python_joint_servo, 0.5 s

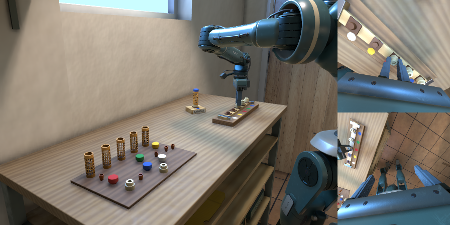R joints 115 35 -86 103 -65 103 -108, 398 -121 376, 0 0 -100, 0 -100 0, 110. L joints 85 36 -105 84 -92 71 -52, 514 191 64, 0 -1 -100, 98 -18 0, 18. Torso joints 478. Base. Camera -690 648 392, 95 -9 -29, -10 -100 0
right.servo_j([2.015, 0.610, -1.500, 1.793, -1.135, 1.796, -1.893])
right.gripper.move(0.110)
left.servo_j([1.485, 0.624, -1.832, 1.461, -1.605, 1.247, -0.902])
left.gripper.move(0.018)
torso.move(0.478)
base.move(0.000, 0.000, 0.000)

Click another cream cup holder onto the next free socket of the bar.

right.servo_j([2.015, 0.610, -1.500, 1.792, -1.134, 1.796, -1.894])
left.servo_j([1.488, 0.627, -1.830, 1.467, -1.604, 1.251, -0.901])
left.gripper.move(0.030)
